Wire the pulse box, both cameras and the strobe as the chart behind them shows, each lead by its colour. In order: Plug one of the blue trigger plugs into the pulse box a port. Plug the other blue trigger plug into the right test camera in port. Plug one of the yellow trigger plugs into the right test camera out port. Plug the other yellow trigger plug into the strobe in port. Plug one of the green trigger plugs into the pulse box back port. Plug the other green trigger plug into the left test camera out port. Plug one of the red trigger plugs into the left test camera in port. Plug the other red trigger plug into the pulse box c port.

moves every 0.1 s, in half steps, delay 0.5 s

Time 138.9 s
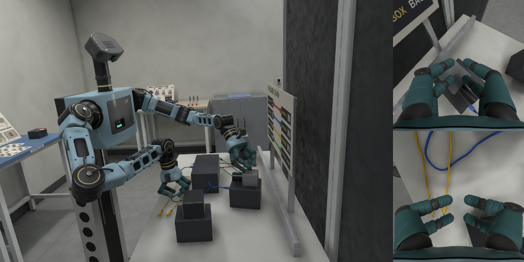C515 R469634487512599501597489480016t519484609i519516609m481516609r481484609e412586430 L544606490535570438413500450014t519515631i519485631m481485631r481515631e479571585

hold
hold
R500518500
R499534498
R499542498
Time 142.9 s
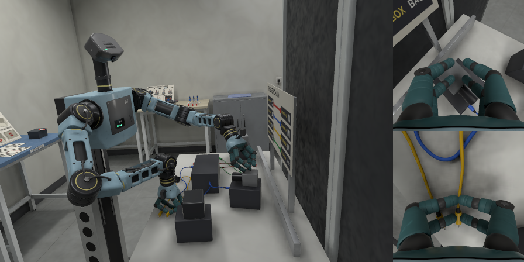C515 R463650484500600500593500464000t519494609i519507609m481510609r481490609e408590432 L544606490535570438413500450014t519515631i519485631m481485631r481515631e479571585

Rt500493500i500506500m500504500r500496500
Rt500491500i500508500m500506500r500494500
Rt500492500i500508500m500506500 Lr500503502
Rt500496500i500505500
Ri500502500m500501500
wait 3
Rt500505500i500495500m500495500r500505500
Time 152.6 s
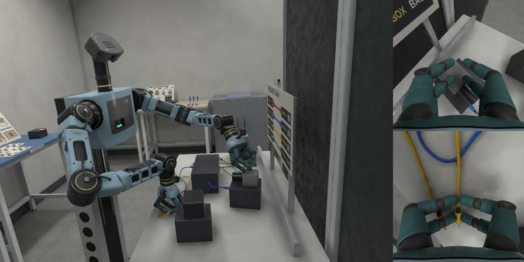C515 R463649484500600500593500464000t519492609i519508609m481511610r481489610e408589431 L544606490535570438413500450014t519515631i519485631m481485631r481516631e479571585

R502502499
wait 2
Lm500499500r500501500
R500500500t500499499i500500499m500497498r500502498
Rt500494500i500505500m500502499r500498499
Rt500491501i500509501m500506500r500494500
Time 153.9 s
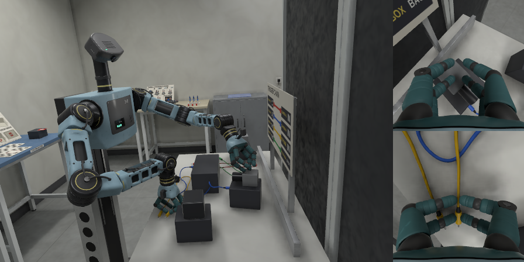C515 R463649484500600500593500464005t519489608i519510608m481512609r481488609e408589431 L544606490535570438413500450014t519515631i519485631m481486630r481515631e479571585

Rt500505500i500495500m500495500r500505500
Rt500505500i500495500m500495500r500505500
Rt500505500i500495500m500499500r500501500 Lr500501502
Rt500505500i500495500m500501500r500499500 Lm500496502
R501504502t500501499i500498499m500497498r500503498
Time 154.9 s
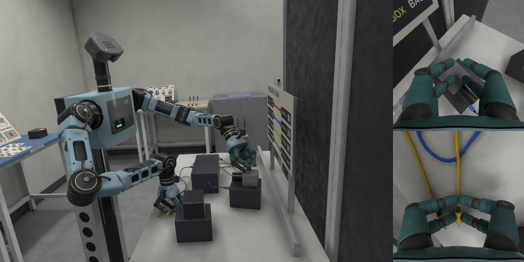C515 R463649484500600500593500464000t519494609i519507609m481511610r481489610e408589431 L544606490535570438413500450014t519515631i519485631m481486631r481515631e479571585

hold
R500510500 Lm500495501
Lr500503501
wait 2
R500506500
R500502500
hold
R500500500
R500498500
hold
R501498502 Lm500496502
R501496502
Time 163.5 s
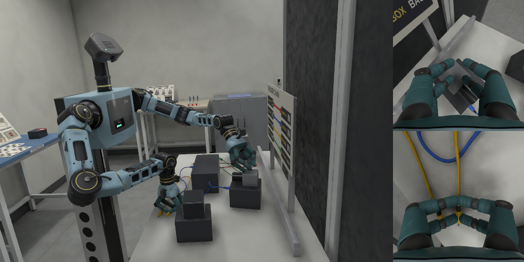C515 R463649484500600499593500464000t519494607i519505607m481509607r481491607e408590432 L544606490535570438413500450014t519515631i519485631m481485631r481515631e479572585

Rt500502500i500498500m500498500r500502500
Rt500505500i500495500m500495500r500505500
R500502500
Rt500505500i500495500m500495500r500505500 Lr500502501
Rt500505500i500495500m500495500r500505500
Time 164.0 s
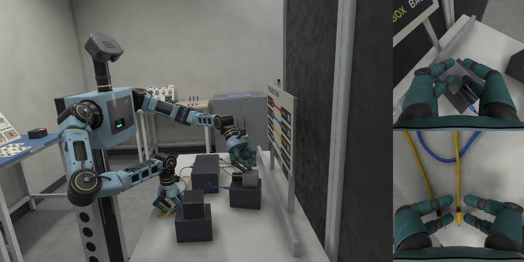C515 R463649484500600500593500464015t519484609i519516609m481516609r481484609e408590432 L544606490535570438413500450014t519515631i519485631m481485631r481516631e479571585

Rt500505500i500495500m500495500r500505500
Rt500505500i500495500m500501500r500499500
Rt500500499i500499499m500499499r500501499
Rt500501498i500497497m500496497r500505497 Lm500497500
Rr500505497
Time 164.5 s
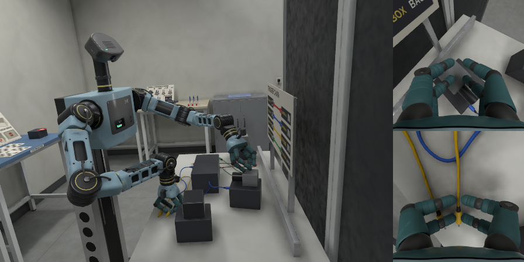C515 R463649484500600500593500464004t519490609i519511609m481511609r481489609e408590431 L544606490535570438413500450014t519515631i519485631m481485631r481516631e479572585

Rt500502499i500497498m500495498r500505498
Rr500505497 Lr500502501
hold
Rt500502499
Rm500495497
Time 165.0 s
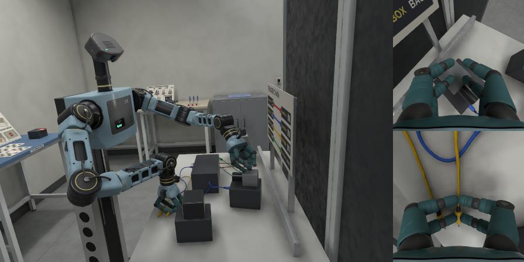C515 R463649484500600500593500464000t519493608i519507608m481510609r481491609e408590431 L544606490535570438413500451014t519515631i519485631m481485631r481515631e479572585

Ri500497498
hold
Lm500499502
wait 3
Lm500498501
R501500502 Lr500502501
hold
hold
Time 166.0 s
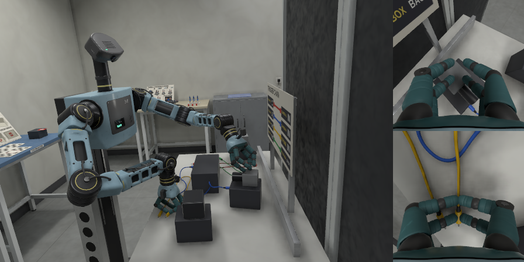C515 R463649484500600500593500464000t519494608i519506608m481509609r481491609e408589431 L544606490535570438413500450014t519515631i519485631m481485631r481516631e479572585

R500500500
Lr500501501
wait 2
Ri500496498m500494497r500506497 Lm500497500
Rt500502498i500496497m500494496r500506496
Rt500503498i500495497m500493496r500507496
Ri500495496m500493495r500507495
Ri500494496m500492495r500508495
Rt500504497m500492494r500509494
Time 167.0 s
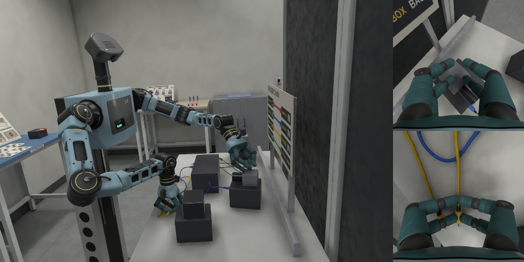C515 R463649484500600500593500464000t519494608i519506608m481509609r481491609e408589431 L544606490535570438413500451014t519515631i519485631m481485631r481515631e479572585

Ri500493495m500491493 Lm500499501
Rm500490493r500510493
Rt500505496i500493494
Ri500492494m500489492r500511492
Ri500492493m500489491r500511491
Rt500506496i500491493m500488491r500512491 Lm500499501r500502501
Rm500488490r500512490
Ri500490492m500487490r500513490
Rt500506495m500486489r500514489
Rt500507495i500489491
Rm500485488r500515488
Rt500507494i500488490r500515487
Rt500508494m500485487
R500500500i500487489m500484486r500516486 Lm500499501
R501494502
R503486501t500508493i500487488m500483485r500517485
R508472504500496500500
R515460507499490498500
R526456514498472490500
R536460517498454482500
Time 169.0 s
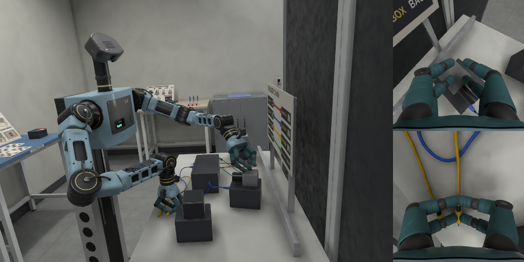C515 R463649484500600500593500464000t519495607i519505607m481509609r481491609e408589431 L544606490535570438413500451014t519515631i519485631m481485631r481515631e479572585

R548468521494436472500
R555476523492428467500
R560484525490422467500
R564490524488418472500
R566496523483416483500
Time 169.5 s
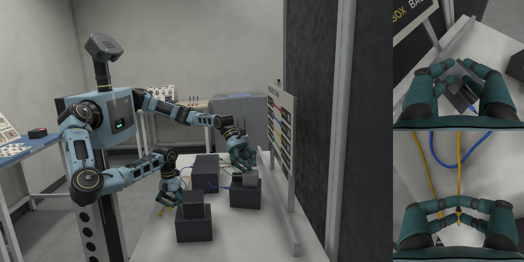C515 R466642485503600500596497474000t519495607i519505607m481509609r481491609e410588431 L544606490535570438413500450014t519515631i519485631m481485631r481515631e479572585

R570498522482416492500
R571500519481416505500
R570500517482416515500e575470537
R569500515483418523500 Lr500501501
R571498513485422529500
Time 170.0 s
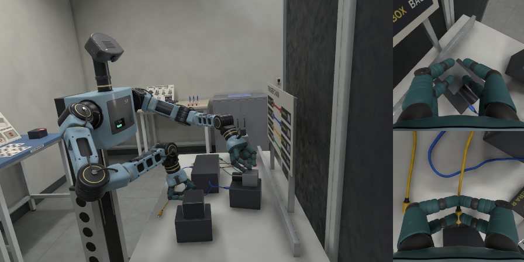C515 R479638490524597501593477529000t519495607i519505607m481509609r481491609e415585431 L544606490535570438413500450014t519515631i519485631m481485631r481515631e479572585

R567498510489428529500t500509493i500486488m500487489r500513489 Lm500498501
R564500507492436526500 Lm500498500
R558504502495456517500
R549506499498474507500
R532506499 Lr500501501
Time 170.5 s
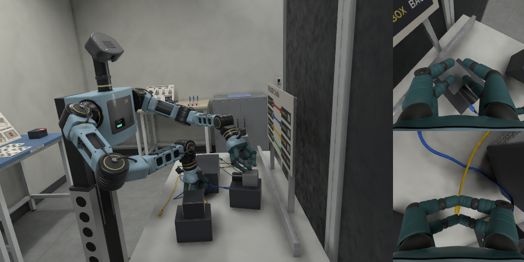C515 R494638493515599502558490580000t519495607i519505607m481505606r481495606e429581438 L544606490535570438413500450014t519515631i519485631m481485631r481515631e479571585

Lm500498501
hold
hold
hold
hold
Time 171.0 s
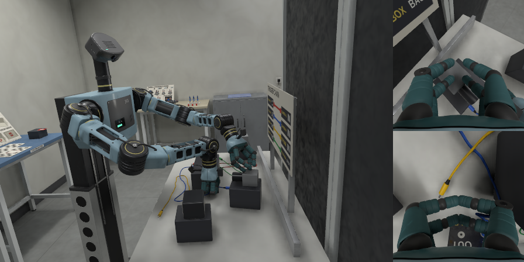C515 R506639494500600500526500597000t519495607i519505607m481505606r481495607e442575452 L544606490535570438413500451014t519515631i519485631m481485631r481515631e479571585

hold
R500498500 Lm500499501
R497480499498504501500t500507495i500488490m500489491r500511491
R493462498498510501500t500499498i500498496m500498497r500502497
R480460499500530500500t500491502i500508501m500508502r500492502
R469474496500552500500t500489502i500511502m500511502r500489502
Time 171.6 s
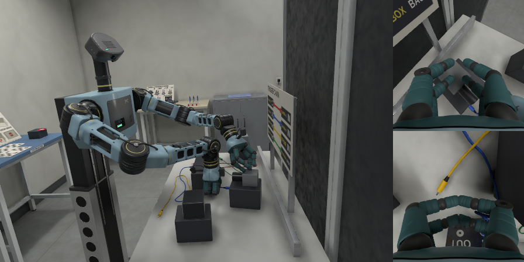C515 R507639494501600500526500597000t519495607i519505607m481505606r481495607e443575453 L544606490535570438413500451014t519515631i519485631m481485631r481515631e479572585

R462496495501566502500
R461514493501572502500t500496501
R464528494501566502500
R468536494500558500500e478522487
R477538496500540500500
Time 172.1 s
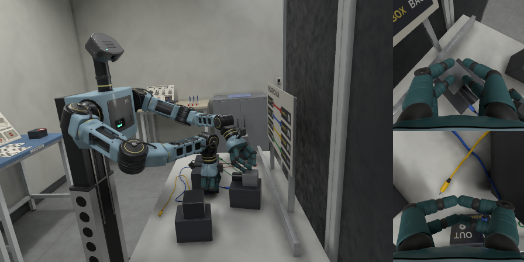C515 R505634494501600500535500593001t519490607i519508607m481508607r481492607e443574451 L544606490535570438413500451014t519515631i519485631m481485631r481515631e479571585

R486536497500524500500
R493526498
hold
R500504500500502500500
hold
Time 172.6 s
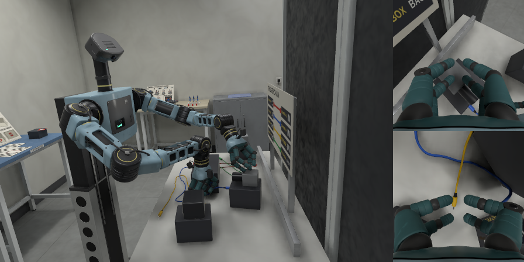C515 R498638493500600499575500566015t519484609i519516609m481516609r481484609e438578447 L544606490535570438413500451014t519515631i519485631m481485631r481515631e479572585

hold
R500516500503504503500
R499532498506508504500
R500542500506508504500
R499540498i500501500
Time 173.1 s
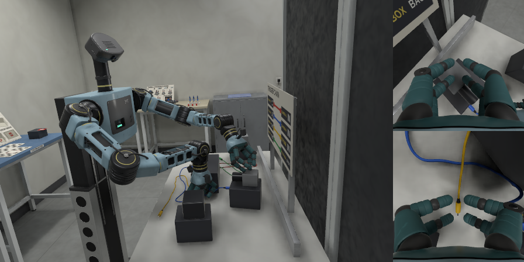C515 R496642493500600499580500560015t519484609i519516609m481516609r481484609e436580446 L544606490535570438413500451014t519515631i519485631m481485631r481515631e479572585

R500532500
R500524500
hold
hold
R500502500
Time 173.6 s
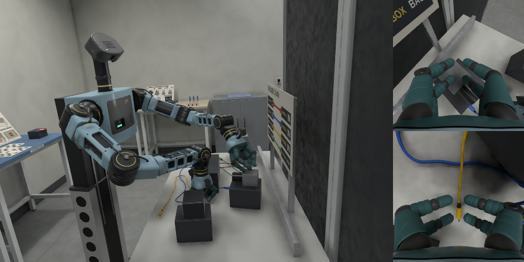C515 R496647492498600502582500557015t519484609i519516609m481516609r481484609e435582447 L544606490535570438413500451014t519515631i519485631m481485631r481515631e479572585

hold
Rm500500501r500500501
Rt500505500i500495500m500496501r500504501
hold
Rt500505500i500495500m500495500r500505500
Rt500505500i500495500m500495500r500505500
Rt500505500i500495500m500501500r500499500
Rt500505500i500495500m500501500r500499500
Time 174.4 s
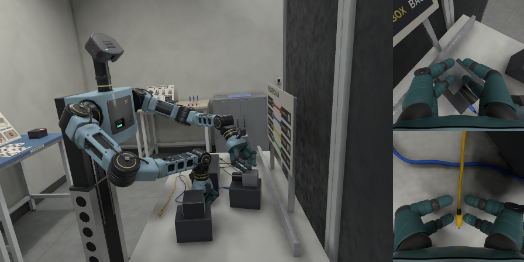C515 R496650492498600502582500557016t519484609i519517609m481516609r481484608e435583448 L544606490535570438413500451014t519515631i519485631m481485631r481515631e479572585

Rt500505500i500495500
Rt500501499i500494499
Rt500505496i500493495m500493496r500507496
Rt500509491i500487488m500486490r500514490
Rt500513488i500483483m500482485r500517485
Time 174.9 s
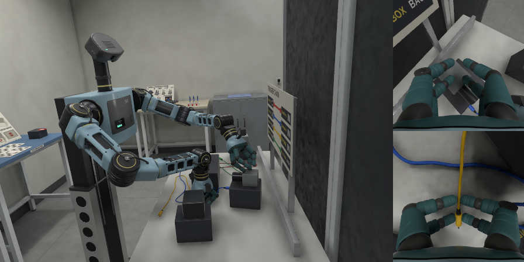C515 R496650492498600502582500557002t519492609i519510609m481512609r481488609e435583448 L544606490535570438413500451014t519515631i519485631m481485631r481515631e479572585

Rt500512489m500484486r500516487
Rt500512491i500484486m500484487
Rr500515488
hold
hold
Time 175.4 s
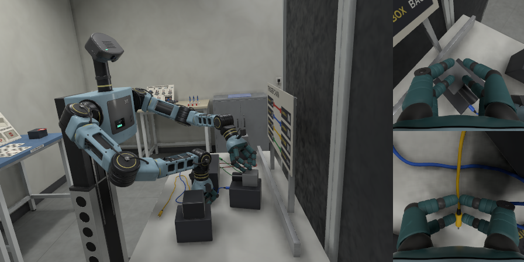C515 R496650492498600502582500557000t519493610i519508609m481511608r481489608e435583448 L544606490535570438413500451014t519515631i519485631m481485631r481515631e479572585

R500498500 Lm500498500
R500494500497500499500
R500486500
R500480500497500497500
R500476500 Lr500501501
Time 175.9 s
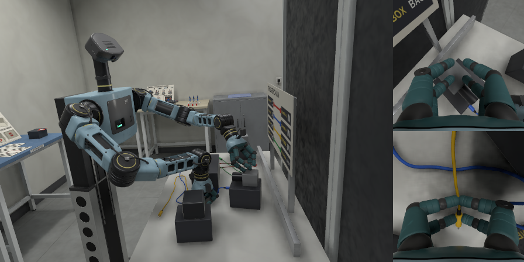C515 R496650492498600502582500557000t519495608i519506607m481511608r481490607e435583448 L544606490535570438413500451014t519515631i519485631m481485631r481515631e479572585

R500476500497500499500
R500484500 Lm500499501
hold
hold
hold
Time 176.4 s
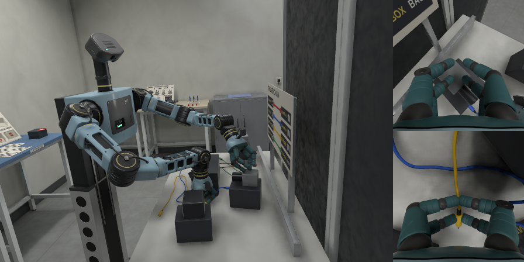C515 R496648492500600501582500557000t519496608i519506607m481511608r481490607e435583448 L544606490535570438413500451014t519515631i519485631m481484631r481515631e479572585

R500494500502494499500
R500486500506486498500 Lm500499501
R503480501508478497500
R506480504509470497500
R511480507511466494500
R515482507512462493500
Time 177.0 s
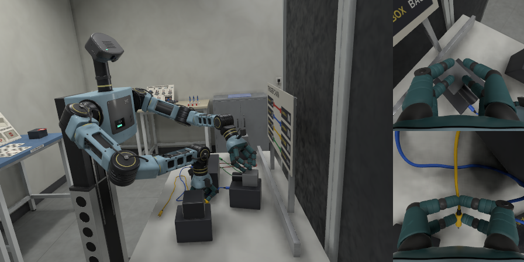C515 R496645492500600500582500557000t519496607i519506607m481511608r481490607e435582447 L544606490535570438413500451014t519515631i519485631m481485631r481515631e479572585

R520486510514460493500
R526490512514458491500
R527494511514458491500
R531498508513460489500
R531500504513462489500
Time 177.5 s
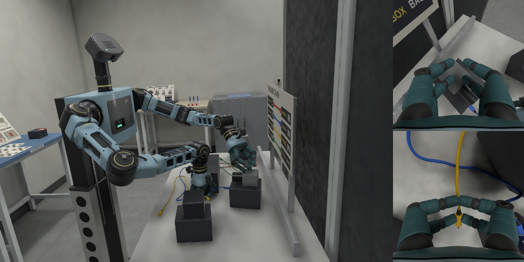C515 R497642493502600505571495570000t519496607i519506607m481511608r481490607e435581445 L544606490535570438413500451014t519515631i519485631m481485631r481515631e479572585

R530502500511466490500
R525502497509470490500
R520504497507476491500
R514502497
hold
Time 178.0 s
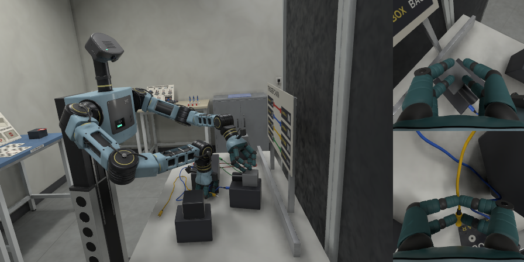C515 R502640495505598517547483587000t519496607i519506607m481511608r481490607e436580445 L544606490535570438413500451014t519515631i519485631m481485631r481515631e479572585

hold
hold
R506502500499500496500
R511502500497500492500
R515502501498500488500
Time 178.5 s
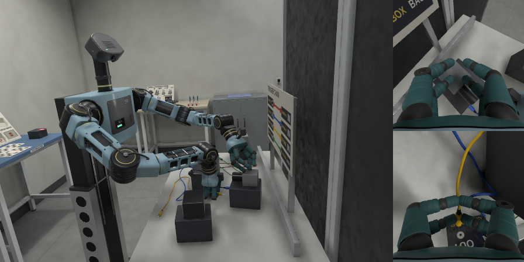C515 R508640495507597525526474593000t519496607i519506607m481511608r481490607e437579446 L544606490535570438413500451014t519515631i519485631m481485631r481515631e479572585

R517500500498500488500
R517502500
R518500498 Lr500501500
R516500496499502498500
R516500496
